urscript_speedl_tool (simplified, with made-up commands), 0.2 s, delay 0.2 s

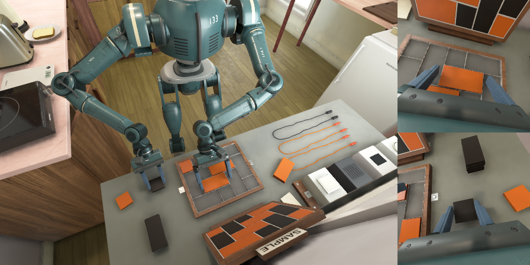R -156 709 258, 28 75 -60, -91 0 -42, 48. L 73 697 265, 26 74 -62, -92 0 -38, 110. Base. Camera 739, 1 82 57, 100 -1 0

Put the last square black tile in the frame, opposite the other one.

right: speedl(in_tool([0.109, -0.169, 0.034, -0.02, 0.00, 0.03]), a=5)
right: rq_move(161)
left: speedl(in_tool([0.060, -0.207, 0.018, 0.25, 0.00, -0.27]), a=5)
left: rq_move(0)
set_base([0.000, 0.000, 0.00])
